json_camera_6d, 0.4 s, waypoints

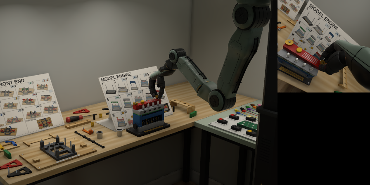R 100 12 2213, 0 96 29, -64 -22 74, 17, tips 20 38 149, 31 73 150, 8 75 150, -14 49 75. Base. Camera 1648, 0 -96 -29
{"arm": {"position": [0.100, 0.012, 2.213], "rotation": [-0.769, 0.186, -0.612, -0.640, -0.224, 0.735], "gripper": 0.017, "thumb": [0.020, 0.038, 0.149], "index": [0.031, 0.073, 0.150], "middle": [0.008, 0.075, 0.150], "ring": [-0.014, 0.049, 0.075]}, "base": [0.000, 0.000, 0.000]}

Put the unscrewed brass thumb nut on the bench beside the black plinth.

{"arm": {"position": [0.100, 0.001, 2.210], "rotation": [-0.769, 0.187, -0.612, -0.640, -0.225, 0.735], "gripper": 0.002, "thumb": [0.020, 0.048, 0.146], "index": [0.030, 0.068, 0.148], "middle": [0.008, 0.069, 0.148], "ring": [-0.014, 0.050, 0.071]}, "base": [0.000, 0.000, 0.000]}
